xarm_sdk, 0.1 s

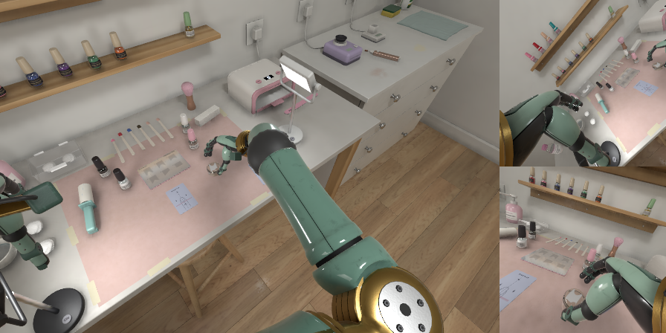R 544 -258 41, 15 49 -86, 99 -9 12, 57, tips 13 4 105, 18 74 105, 3 73 105. L 386 70 306, 0 0 -100, -100 0 0, 81, tips 13 10 103, 18 -89 104, 3 -89 105. Camera 117 -48 591, 50 -39 -77, -62 -79 0
right.set_servo_cartesian([544.4, -258.0, 41.0, 171.8, -30.0, 89.2])
right.set_gripper_position(596)
right.move_thumb(12.8, 4.3, 104.7)
right.move_index(17.7, 73.6, 105.5)
right.move_middle(3.5, 73.4, 105.2)
left.set_servo_cartesian([385.9, 69.7, 306.3, 180.0, 0.1, -90.0])
left.set_gripper_position(850)
left.move_thumb(12.7, 10.3, 103.3)
left.move_index(17.8, -89.0, 104.3)
left.move_middle(3.5, -89.5, 105.3)

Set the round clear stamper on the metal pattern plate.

right.set_servo_cartesian([544.9, -259.4, 36.2, 171.7, -29.9, 89.2])
right.set_gripper_position(568)
right.move_thumb(12.8, 5.3, 104.7)
right.move_index(17.7, 72.5, 105.4)
right.move_middle(3.4, 72.6, 105.2)
left.set_servo_cartesian([385.6, 69.8, 306.5, 180.0, 0.0, -90.0])
